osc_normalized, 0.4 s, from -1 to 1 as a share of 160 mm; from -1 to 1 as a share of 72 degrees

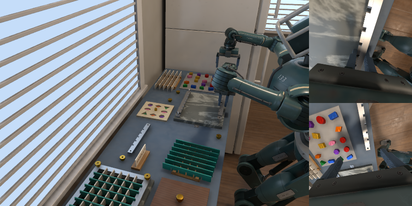R 372 -429 156, 0 -1 -100, -100 2 0, 110. L 354 -122 60, 4 1 -100, -100 -1 -4, 22. Base. Camera 298 1168 799, 29 -81 -51, -95 -32 -1

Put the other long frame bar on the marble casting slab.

[0.000, 0.000, 0.000, 0.000, 0.000, 0.000, -1.00, -0.006, 0.002, -0.028, 0.000, 0.000, 0.000, 0.82, 0.000, 0.000, 0.000]
